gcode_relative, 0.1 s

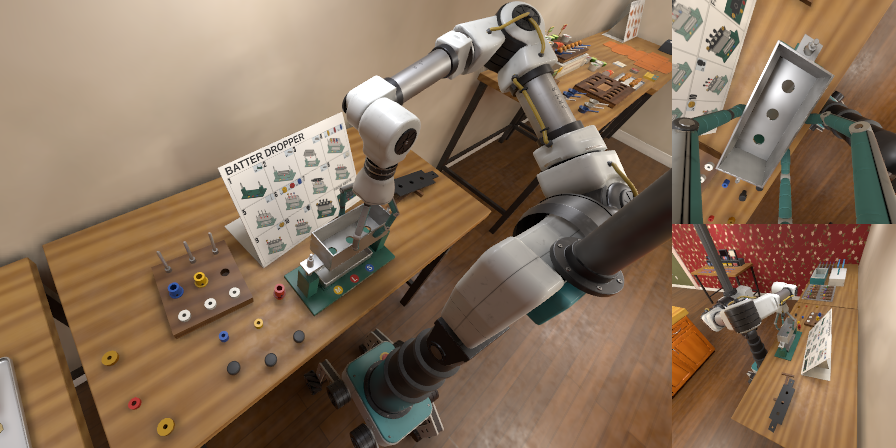R 299 89 1053, -2 -1 -100, -99 -14 2, 81, tips 0 -68 199, 33 19 199, -29 20 199. Base. Camera 0 430 1627, 48 -41 -78, -51 -85 13

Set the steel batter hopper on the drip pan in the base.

G91 G1 X-0.1 Y0.9 Z-7.7 A0.0 B0.0 C0.0 S65.8
